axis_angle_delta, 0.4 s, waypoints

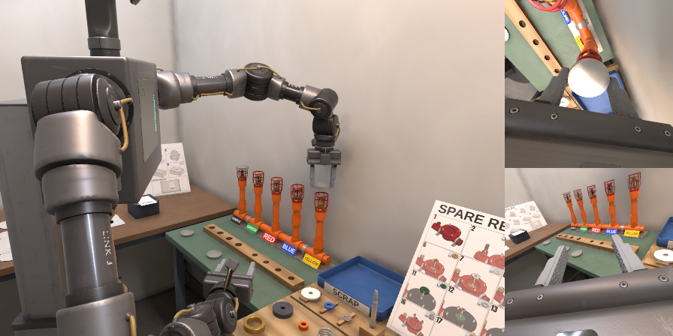R 334 -3 185, 31 95 0, 95 -31 0, 66. L 658 326 299, 0 0 -100, 99 -17 0, 58. Base. Camera 268 -837 668, 12 96 -25, 99 -12 1

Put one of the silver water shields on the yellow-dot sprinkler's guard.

right position: -0.1 0.0 0.0; rotation: -0.23 -0.87 -0.44 0.1
left position: 0.0 0.1 -0.4; rotation: 0.02 -0.99 0.16 0.3; gripper: 4.8
base: 0.0 0.0 0.0
